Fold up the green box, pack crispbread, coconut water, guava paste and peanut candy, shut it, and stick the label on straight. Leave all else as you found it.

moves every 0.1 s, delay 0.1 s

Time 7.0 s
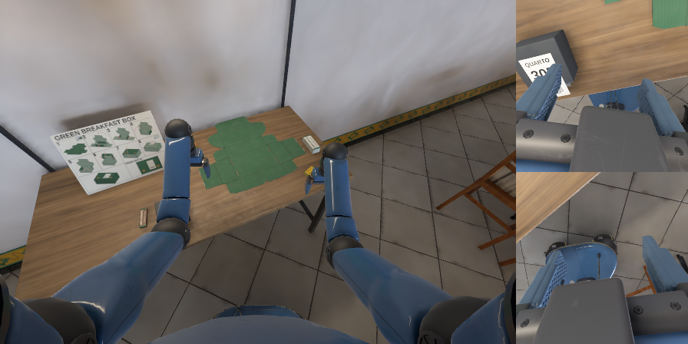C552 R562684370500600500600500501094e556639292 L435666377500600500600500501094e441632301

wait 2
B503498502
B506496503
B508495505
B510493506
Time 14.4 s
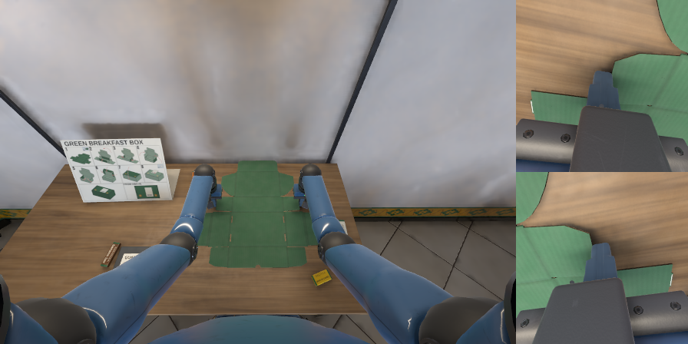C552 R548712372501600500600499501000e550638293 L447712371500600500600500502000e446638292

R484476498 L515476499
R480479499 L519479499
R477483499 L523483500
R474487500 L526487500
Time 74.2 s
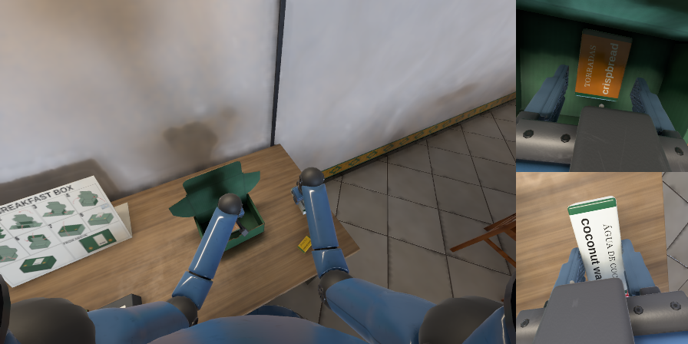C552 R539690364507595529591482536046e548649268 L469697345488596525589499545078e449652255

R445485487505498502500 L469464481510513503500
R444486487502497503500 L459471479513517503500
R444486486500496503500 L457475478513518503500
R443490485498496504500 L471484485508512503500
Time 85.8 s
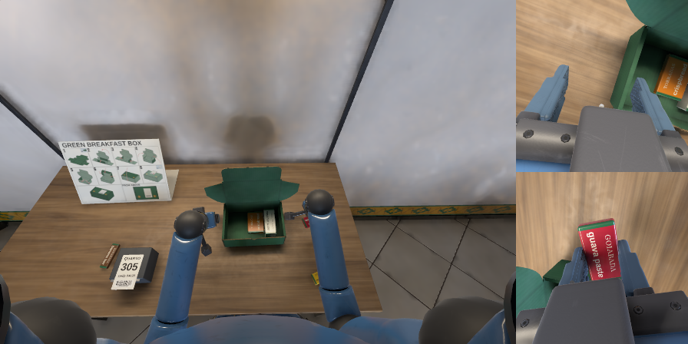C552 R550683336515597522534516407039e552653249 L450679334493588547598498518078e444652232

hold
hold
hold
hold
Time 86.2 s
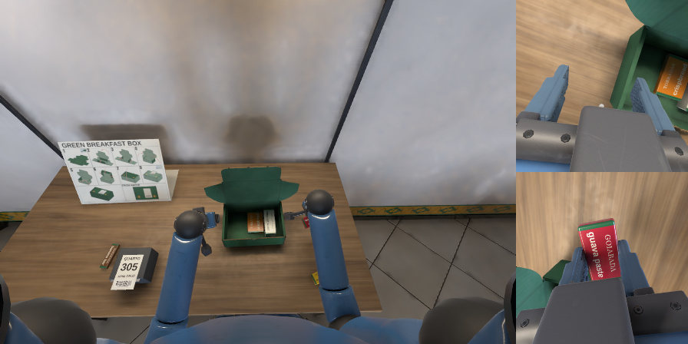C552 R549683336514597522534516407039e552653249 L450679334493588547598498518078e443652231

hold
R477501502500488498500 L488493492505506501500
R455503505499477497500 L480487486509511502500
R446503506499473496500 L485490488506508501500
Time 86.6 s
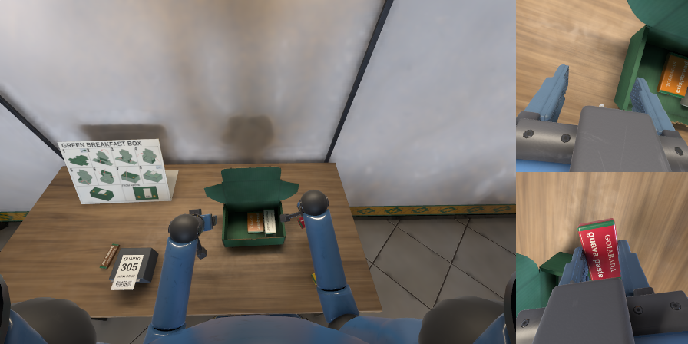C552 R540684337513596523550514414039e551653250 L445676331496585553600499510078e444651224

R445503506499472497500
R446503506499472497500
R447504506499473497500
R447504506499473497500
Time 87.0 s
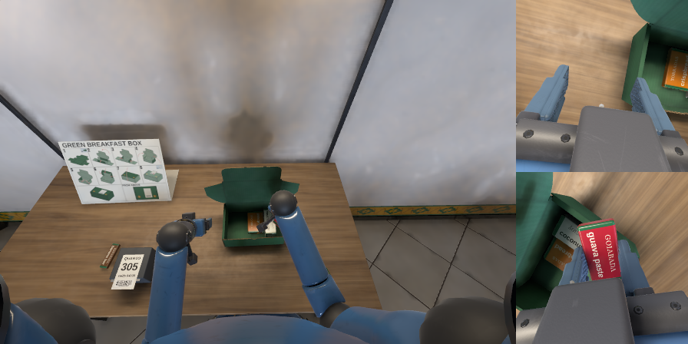C552 R516685340508596527581509442039e546652256 L444675330497584554600499507078e444650222

R447503506500472497500
R446503505500472497500
R446503505499473496500
R446503505499473496500
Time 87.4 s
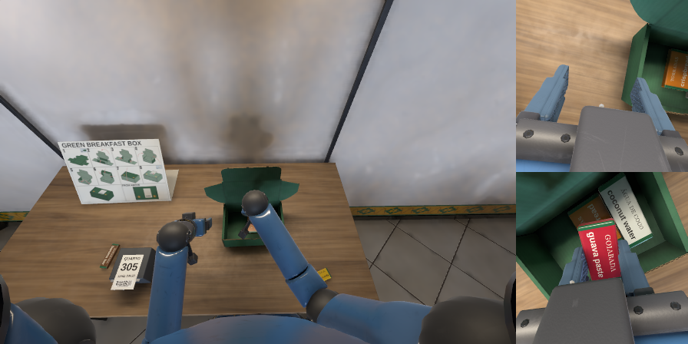C552 R492687342503596528598503480039e538649264 L444675330497584554600499507078e444650222

R450503505499474497500
R469501503499484499500
R490500501500495500500
hold
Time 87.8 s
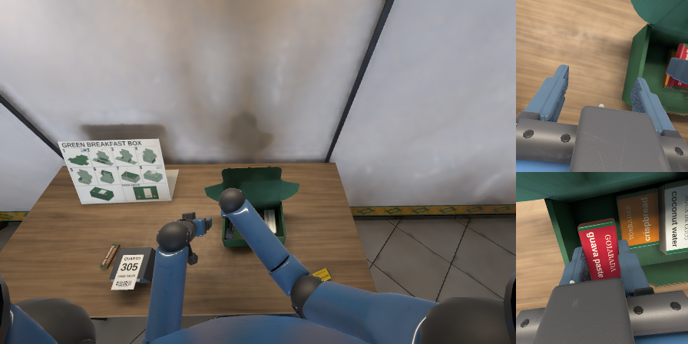C552 R478688343499596527600500505039e531647268 L444675330497584554600499507078e445650222

R501499499
hold
hold
L499500500
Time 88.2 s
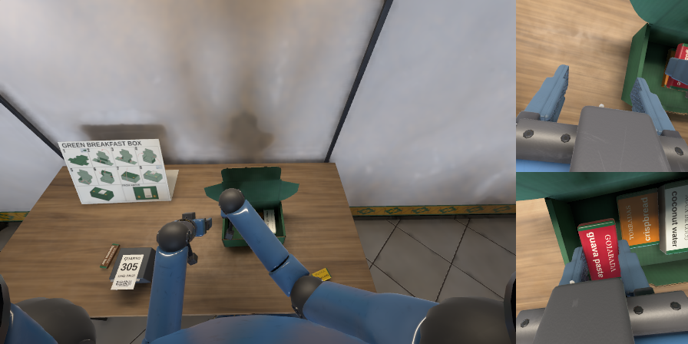C552 R478688343499596528600500505039e531647269 L444675330497584554600499507078e444650222

hold
hold
hold
R500517503497499500500
R498535506494499500500
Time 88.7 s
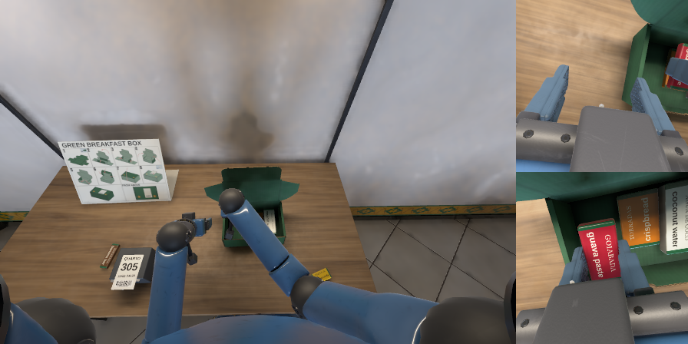C552 R478689344499596527600500505039e531646269 L444675330497584554600499507078e444650222

R497541507494499500500
R497540507494499500500
R498534505495500500500
R499527503497500500500
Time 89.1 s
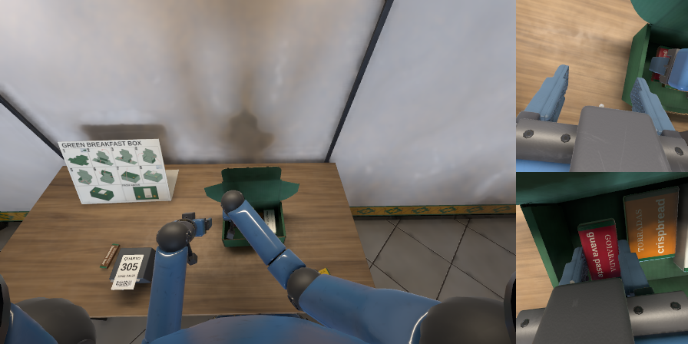C552 R477707346499599517600500506039e528644275 L444675330497584554600499508078e444650222

R500521502498500501500 L500500499
R500516501498500501510
R500509500499500500509
hold
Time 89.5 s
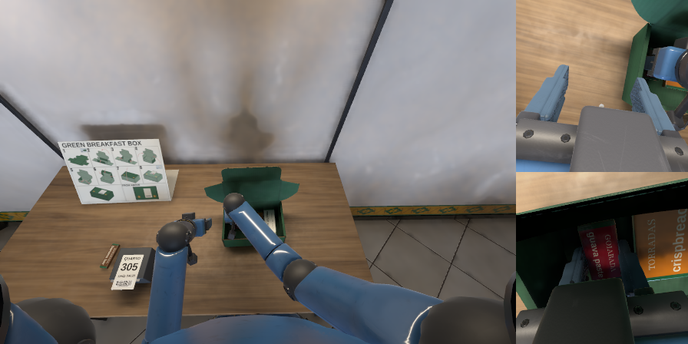C552 R477716347499599514600500506039e526642278 L444675330497584554600499507078e444650222

hold
hold
R500500500
hold
hold
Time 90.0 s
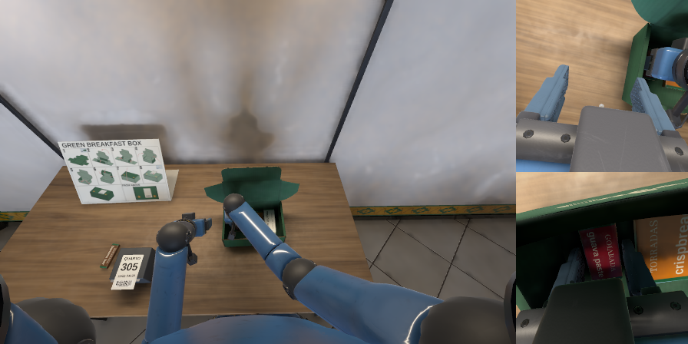C552 R477716348499599514600500506048e526642278 L444675330497584554600499507078e444650222

R500479498502500500500
R501458495505500500500
R504449491507500500500
R507448488508502501514
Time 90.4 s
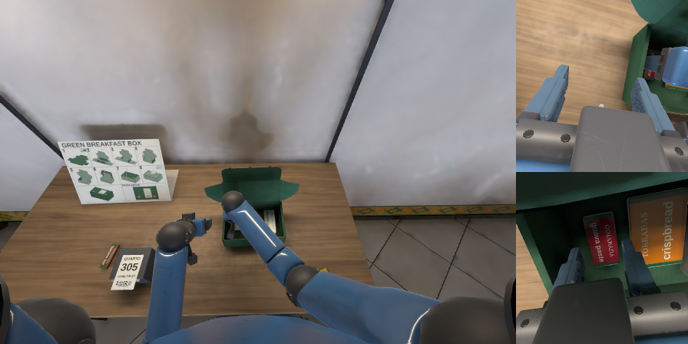C552 R477701346499598521600500506048e529645272 L444675330497584554600499507078e445650222

R518460481506507503500
R530475472503512505500
R540489466499516505500
R546498464495520505500
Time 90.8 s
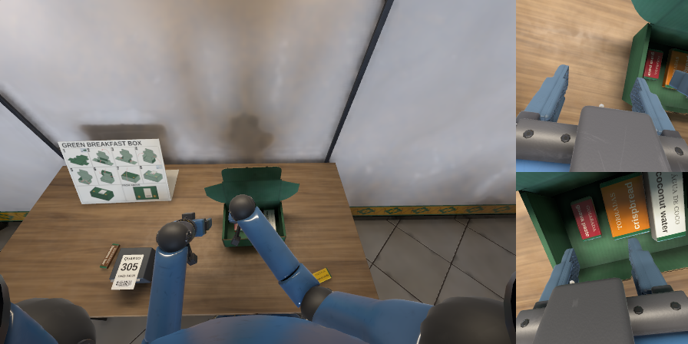C552 R489688334496596526599507490062e541651259 L444675330497584554600499507078e445650222

R549503464494522504500
R550506465495524504500
R550508467496525504500
R551510468496526503500
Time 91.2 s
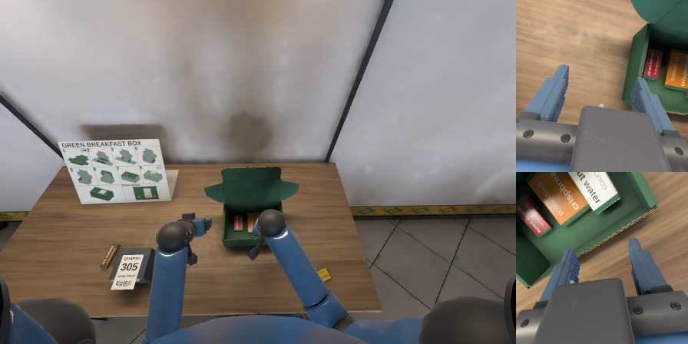C552 R511691320497598520589512455062e554653242 L444675330497584554600499507078e444650222

R551510469497527503500
R551511468498527502500
R551511467498526500500
R550511467497526497500
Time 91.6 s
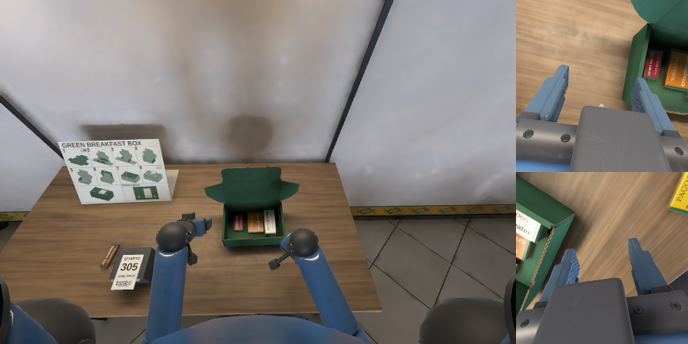C552 R534695306501599517563512423062e561650222 L444675330497584554600499507078e444650222

R550512466494524494500
R546512466492521493500
R528507479494513495500
R510502493
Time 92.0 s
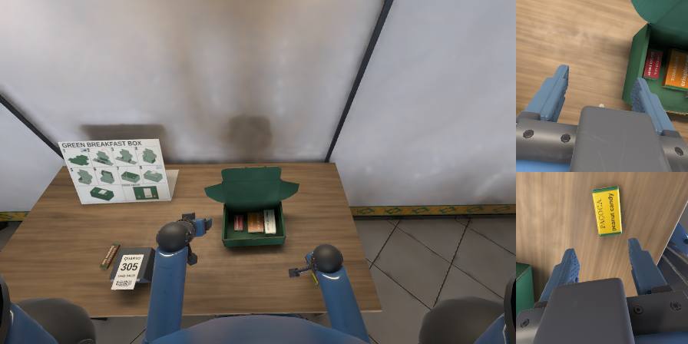C552 R552700293512599506538501407062e558646211 L444675330497584554600499507078e444650222

hold
hold
hold
hold
R508516503
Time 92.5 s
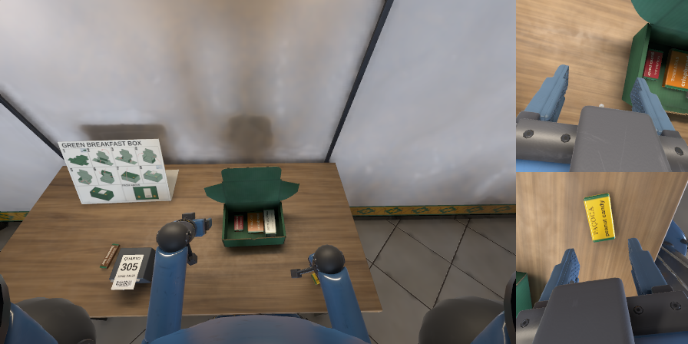C552 R552700293513599505538500407062e558646211 L444675330497584554600499507078e444650222

R515531506
R514531506500501500500
R510525504
R506520502
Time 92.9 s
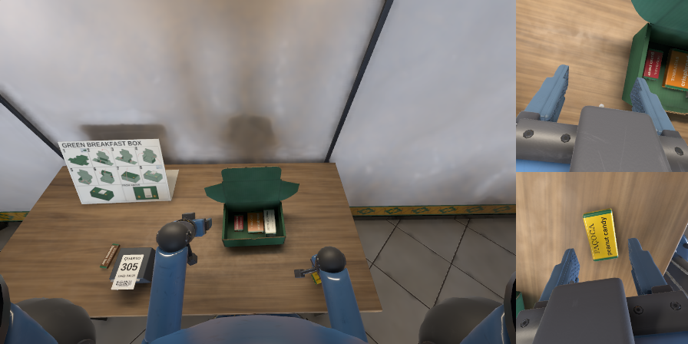C552 R557711295513599505537500407062e554647212 L444675330497584554600499507078e444650222

R503516501
R501509500
hold
hold
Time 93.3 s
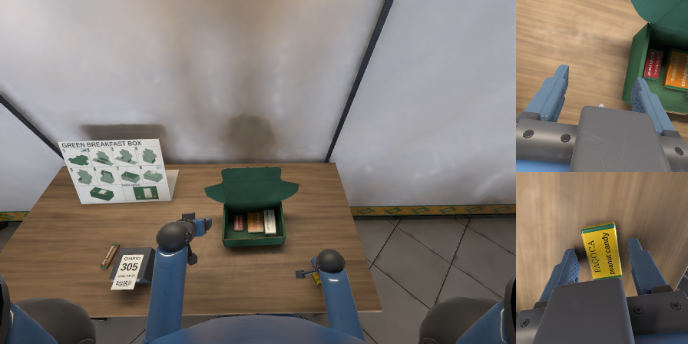C552 R559717295513599505537500407062e554647213 L444675330497584554600499507078e444650222

R500499500500500500460
R500500500500500500460
R500500500500500500460
hold
hold
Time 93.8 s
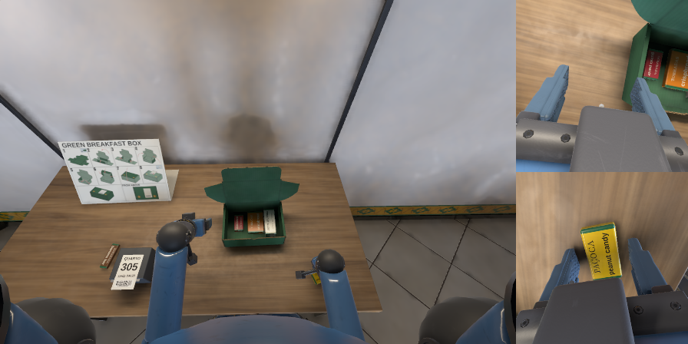C552 R559717295513599505537500407051e554647213 L444675330497584554600499507078e444650222

R500500500500500500460
R500500500500500500462
hold
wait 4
R493482497
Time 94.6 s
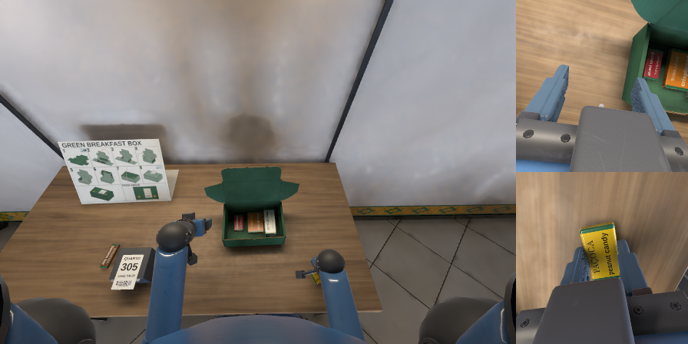C552 R559717295513599505537500407037e554647213 L444675330497584554600499507078e444650222

R487463496
R484458498500498500500
R481462504500494500500
R474468520502486500500
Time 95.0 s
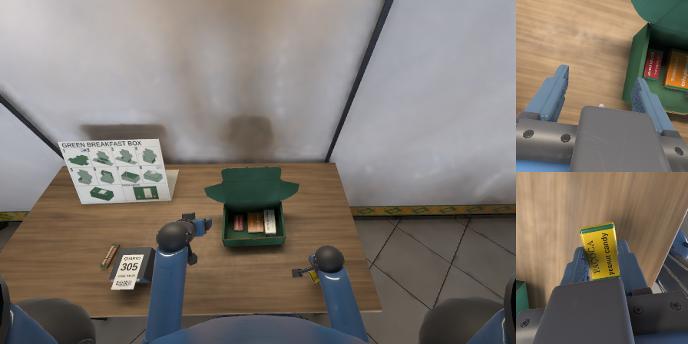C552 R552700295513599506541501409037e558647213 L444675330497584554600499507078e444650222

R466475535504478500500
R461480540504474501500
R459482540503473502500
R458485539503473502500
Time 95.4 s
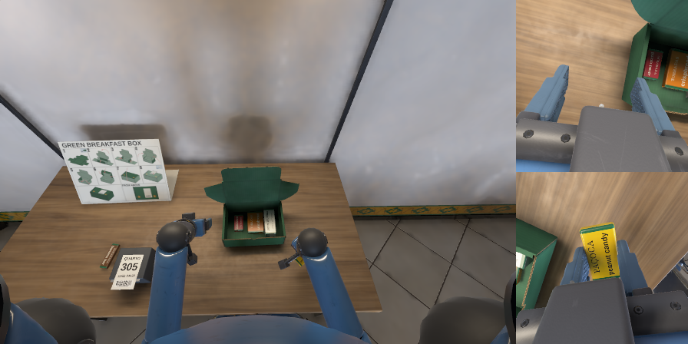C552 R535691311508598516571505430037e558651229 L444675330497584554600499508078e444650222

R456488538503474501500
R455492536502474500500
R455495536501473499500
R455498536502473498500
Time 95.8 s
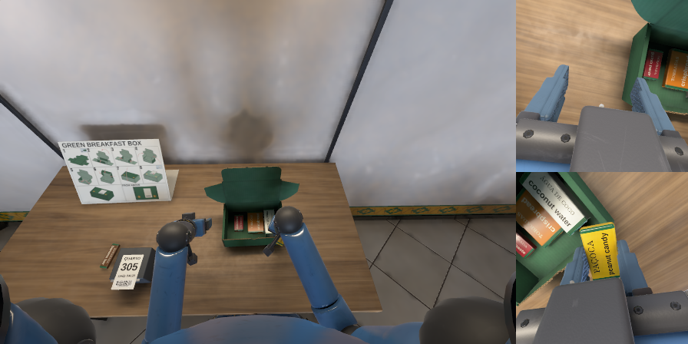C552 R515687328501598520593506465037e550653248 L444675330497584554600499508078e444650222

R454501535503474497500
R454503535505476496500
R458504533506478495500
R475502520504487497500
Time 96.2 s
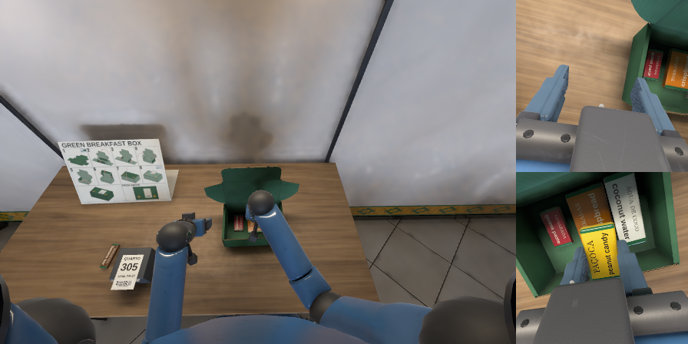C552 R495688343499597526600500502037e540650263 L444675330497584554600499508078e444650222

R492500507502496499500
hold
R502500499
hold
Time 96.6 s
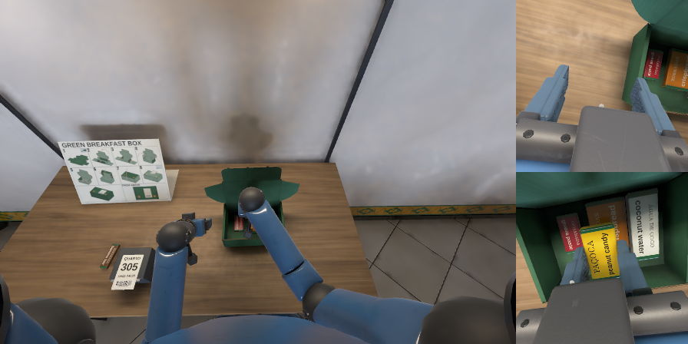C552 R493688345499596527600499506037e538649265 L444675330497584554600499507078e444650222

hold
R500516504497500500500
R500531507494500500500
R501536507493500500500
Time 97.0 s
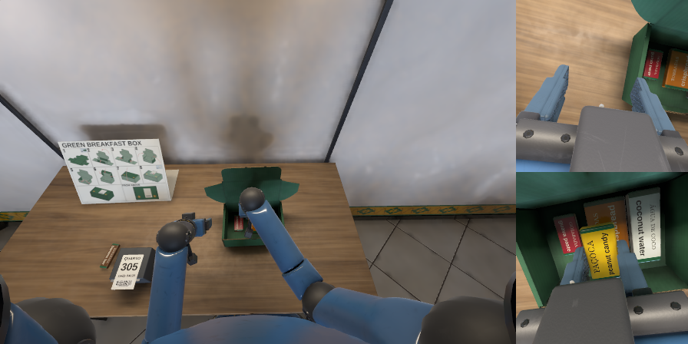C552 R493695346499597523600500506037e538649267 L444675330497584554600499507078e445650222

R501535506493500500500
R500528505495500500500
R500520503497500501500
R500516501
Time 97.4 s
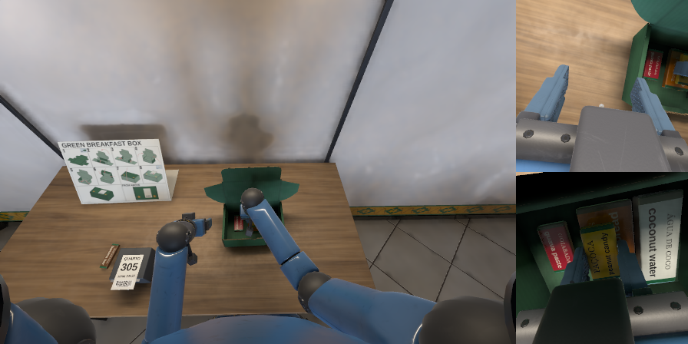C552 R493708348499599515600500506037e536647271 L444675330497584554600499507078e444650222

R500514500499500500510
R500508500499500500509
hold
hold
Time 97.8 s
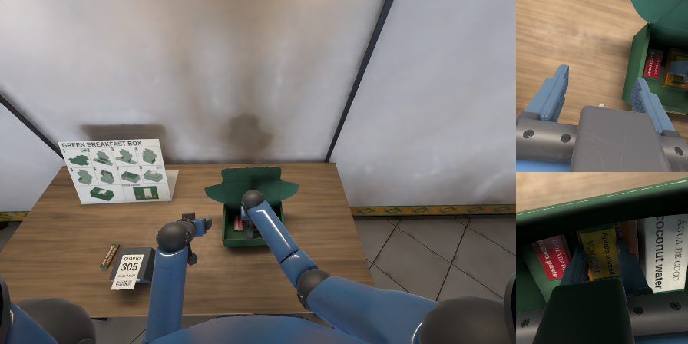C552 R493712349499599514600501506047e535646273 L444675330497584554600499507078e444650222

hold
hold
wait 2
R500479497503500499500 L499500505499493490481
R500457494506501499513 L498501510497486480500
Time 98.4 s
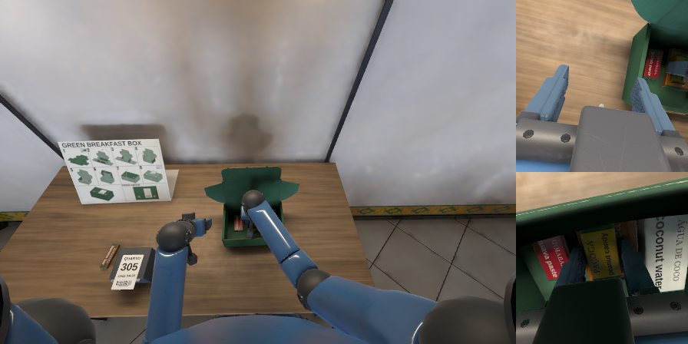C552 R493708348499599515600500506046e536647271 L444675331500584554599493512078e445651223

R502449491509502500500 L497501512496484477500
R505451490509504501500 L497500512496484477500
R515464492505512505500 L497500512496484477500
R524478495500521509500 L497500512496484477500
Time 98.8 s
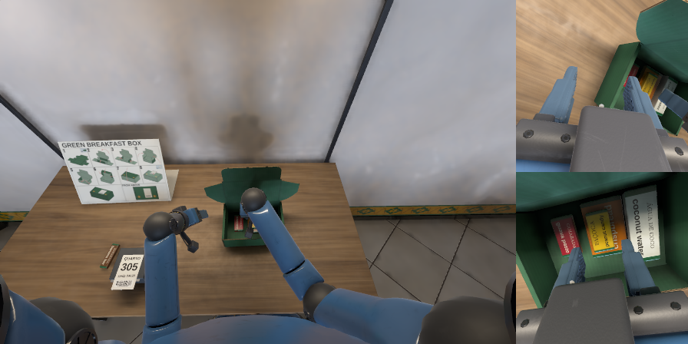C552 R496688344498596527600503496059e540650264 L442676336517584551584461537059e447652233

R527486498497525511500 L497500513496483477500
R526490500497525513500 L498500513496484477500
R525492500497524515500 L498499512496484477500
R524492500497523516500 L497498512496484477500
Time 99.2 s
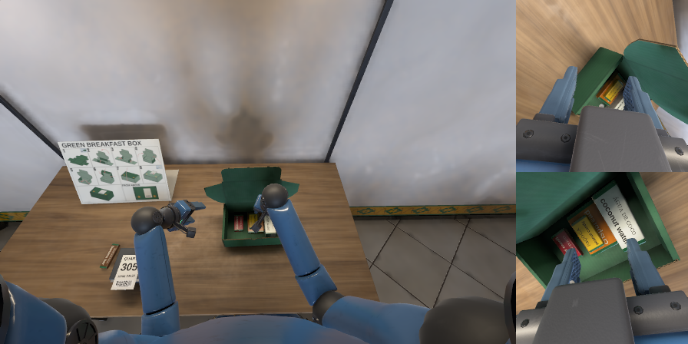C552 R508683344488596525589522459059e546651259 L441676342534578552553438558059e446653239

R524492500497523517500 L496499513497484477500
R523493501497523517500 L496499513497484477500
R523494503497522517500 L496498513496484477500
R523494503498521518500 L496498514496484477500
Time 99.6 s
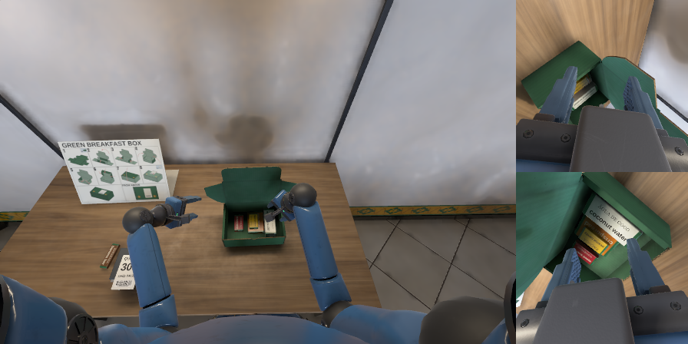C552 R518680345471592527560539431059e550652255 L439675348547567558513430570059e445653243

R523494504499521519500 L496498514497484477500
R523494505498521519500 L495499513497484478500
R522493506498521518500 L495498513496484478500
R522494507499521519500 L494498514496484477500
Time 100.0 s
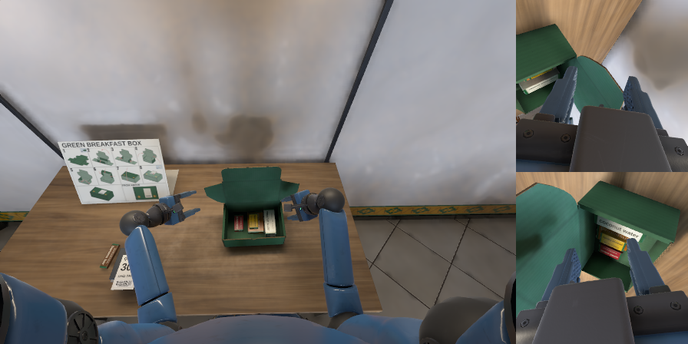C552 R528677347456582537522549416059e553653249 L437675354552552567471437572059e444653244

R521494509500521519500 L494498514496484477500
R521494510500520520500 L494498514496483477500
R520494512500519520500 L493498514497483477500
R520494513500520520500 L493499514497484477500
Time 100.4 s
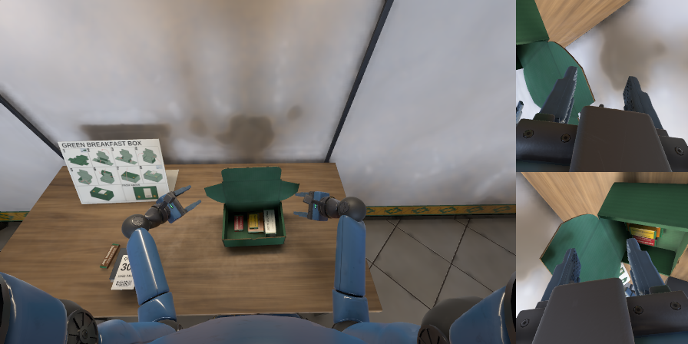C552 R538675352447567552479549415059e553653245 L434674361550538578434459562059e444653245

R519495515501519521500 L493499514496484477500
R519495517501519522500 L493498514496484478500
R518496520501518522500 L493499513497484478500
R517497522501518522500 L493500512497485479500
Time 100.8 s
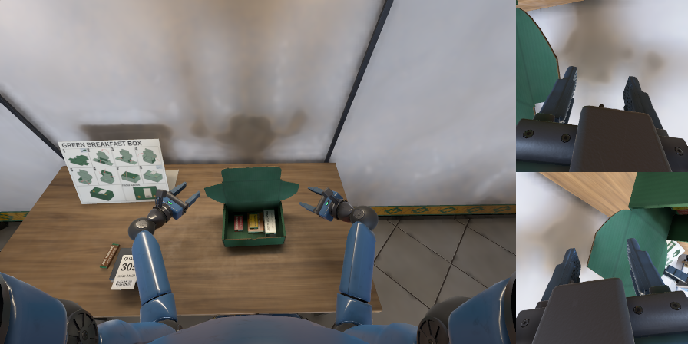C552 R546672359444548568441535427059e553653244 L431673367541526588411490545059e444653245

R516498524501517522500 L495500508498490487500
R514500526501517523500
R511502529500517523500
R508503528500515521500 L501499499500500500500
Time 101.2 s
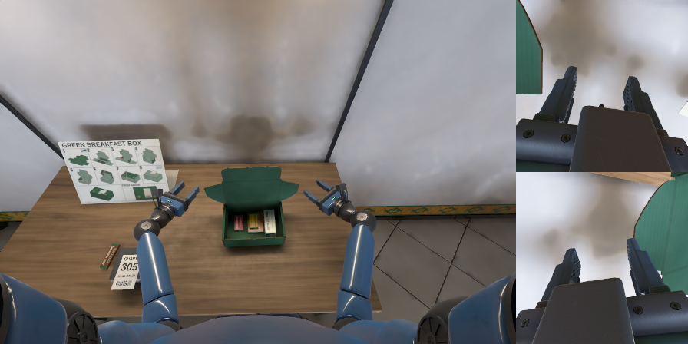C552 R552673371451529582416509446059e554653248 L430673369536523590407501537059e444653244

R504502517500509513500
L500500500
R499499500
R500499499500500500500
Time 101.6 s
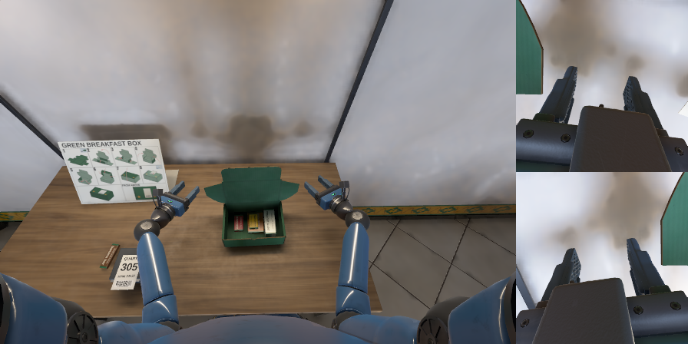C552 R553673375454523586412499453059e554653250 L430673369536523590407501537059e444653244

R498499500 L502500499
R488500500 L511500500500501500500
R479501499 L520500501
R481501498 L518499500
